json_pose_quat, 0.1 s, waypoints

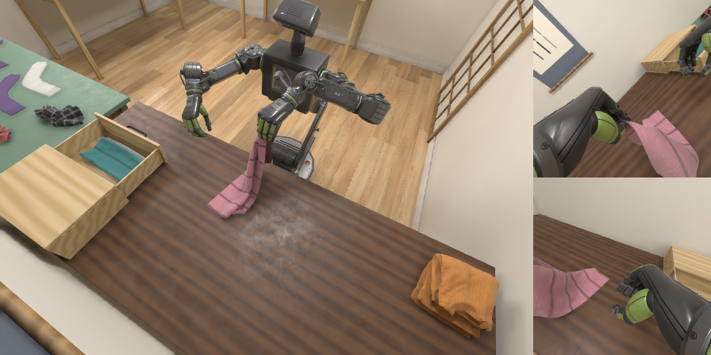R 584 -115 205, 5 46 -89, 99 10 11, 26, tips 15 26 124, 21 67 125, 4 67 126, -12 68 122, -28 70 109. L 559 119 291, 35 -12 -93, -87 33 -37, 0, tips 14 -39 122, 21 -47 124, 4 -44 124, -13 -46 122, -27 -48 109. Base. Camera 1072 392 886, -51 -24 -83, -49 87 5
{"right": {"position": [0.584, -0.115, 0.205], "rotation": [0.138, -0.642, -0.728, -0.195], "gripper": 0.026, "thumb": [0.015, 0.026, 0.124], "index": [0.021, 0.067, 0.125], "middle": [0.004, 0.067, 0.126], "ring": [-0.012, 0.068, 0.122], "little": [-0.028, 0.070, 0.109]}, "left": {"position": [0.559, 0.119, 0.291], "rotation": [0.110, -0.557, 0.809, -0.151], "gripper": 0.000, "thumb": [0.014, -0.039, 0.122], "index": [0.021, -0.047, 0.124], "middle": [0.004, -0.044, 0.124], "ring": [-0.013, -0.046, 0.122], "little": [-0.027, -0.048, 0.109]}, "base": [0.000, 0.000, 0.000]}

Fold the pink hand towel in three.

{"right": {"position": [0.582, -0.116, 0.204], "rotation": [0.162, -0.648, -0.713, -0.213]}, "left": {"position": [0.565, 0.118, 0.350], "rotation": [0.111, -0.557, 0.810, -0.150], "thumb": [0.020, -0.071, 0.105], "index": [0.018, -0.025, 0.112], "middle": [0.005, -0.035, 0.118], "ring": [-0.013, -0.047, 0.122], "little": [-0.027, -0.049, 0.109]}}
